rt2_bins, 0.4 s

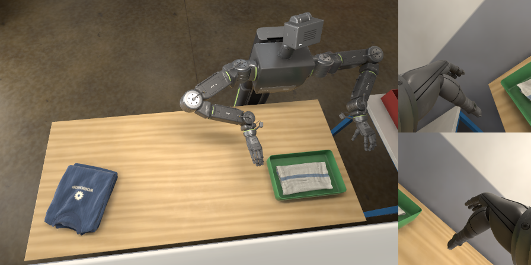R 475 -165 241, 57 8 -82, 81 12 58, 81, tips 13 -10 103, 17 89 104, 3 89 106, -10 90 103, -24 88 86. L 451 385 241, 57 5 -82, -82 -8 -57, 81, tips 12 10 103, 17 -85 106, 3 -89 105, -11 -90 102, -24 -87 86. Base. Camera 833 -502 1320, -44 5 -90, 10 100 1

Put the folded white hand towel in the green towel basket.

1 128 128 128 128 128 128 0 128 128 128 128 128 128 128 128 128 128 128 128 128 128 128 128 128 128 128 128 128 0 128 128 128 128 128 128 128 128 128 128 128 128 128 128 128 128 128 128
